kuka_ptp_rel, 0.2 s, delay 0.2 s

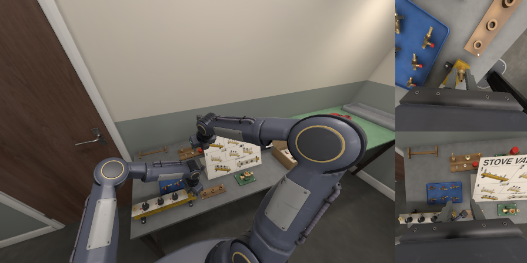R joints -10 13 2 105 -32 46 26, 497 -201 312, 39 1 -92, 1 -100 0, 42. L joints -14 78 41 85 -70 65 22, 406 -129 60, 0 1 -100, -90 -44 0, 20. Torso joints 573. Base. Head -20 39. Camera 54 -31 799, 73 -27 -63, -34 -94 0

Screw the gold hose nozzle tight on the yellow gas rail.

R: PTP_REL {A1 -0.03, A2 -0.09, A3 0.05, A4 -0.14, A5 0.09, A6 0.24, A7 -0.09}
L: PTP_REL {A1 1.19, A2 0.94, A3 2.15, A4 0.18, A5 -1.97, A6 1.60, A7 -24.12}
L: GRIP(16.6)
SET_torso({t1 -1.3})
